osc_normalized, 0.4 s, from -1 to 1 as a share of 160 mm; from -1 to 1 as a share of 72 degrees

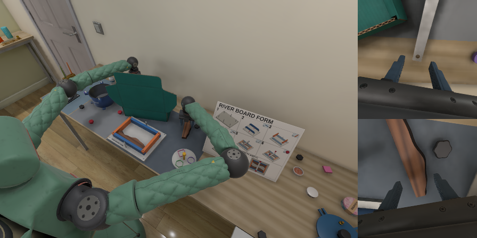R 787 -350 71, 0 0 -100, 14 -99 -1, 68. L 1057 206 82, 1 0 -100, 37 93 0, 52. Base. Camera 22 -593 1039, 61 25 -75, 36 -93 -1

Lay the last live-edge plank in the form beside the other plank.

[0.124, 0.025, -0.206, -0.002, -0.003, 0.042, -0.24, 0.005, 0.002, -0.006, 0.000, 0.000, 0.000, 0.05, 0.000, 0.000, 0.000]
